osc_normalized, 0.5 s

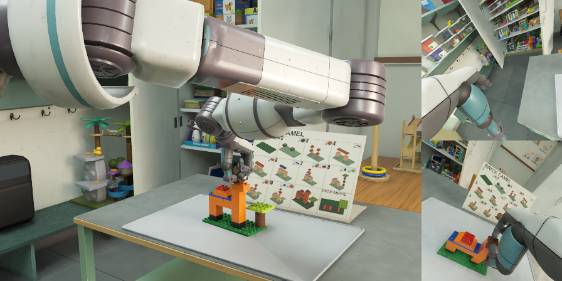R 712 -287 158, 5 -1 -100, 85 -53 5, 7, tips 24 39 131, 27 77 133, 9 56 79. L 679 238 465, 0 0 -100, -93 -37 0, 119, tips 22 14 152, 30 -130 154, 6 -130 154. Camera -559 -514 522, 96 23 -18, 24 -97 -1

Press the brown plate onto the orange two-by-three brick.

[0.001, 0.007, 0.166, 0.000, 0.000, 0.000, 1.00, 0.000, 0.000, 0.000, 0.000, 0.000, 0.000, 0.000, 0.000, 0.000, 0.000, 0.000, 0.000, 0.000, 0.000, 0.000, -1.00, 0.000, 0.000, 0.000, 0.000, 0.000, 0.000, 0.000, 0.000, 0.000]
